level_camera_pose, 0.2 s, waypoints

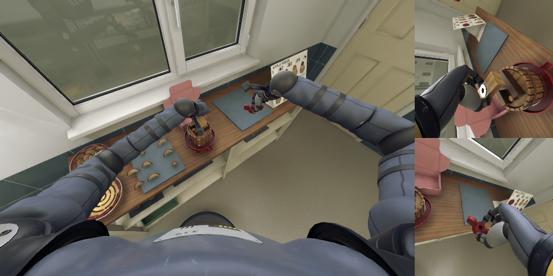R 216 444 471, 0 100 0, 6 0 100, 12, tips 18 28 124, 18 66 125, 6 45 63, -10 43 56, -22 42 51. L -50 527 494, -31 87 38, -81 -3 -58, 18, tips 14 -24 124, 15 -69 125, 7 -45 62, -10 -43 56, -22 -42 51. Base. Camera 752, 0 82 57, 100 0 0
R554611368500600500506500600012t500500500i500500500m500500500r500500500l500500500 L488632373469587538419497442018t500500500i500500500m500500500r500500500l500500500 B500500500

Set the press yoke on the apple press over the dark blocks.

R554611368500600500506500600000t502526490i502473489m500500501 L488632373470587539419498442003t503473491i504527491l501501501
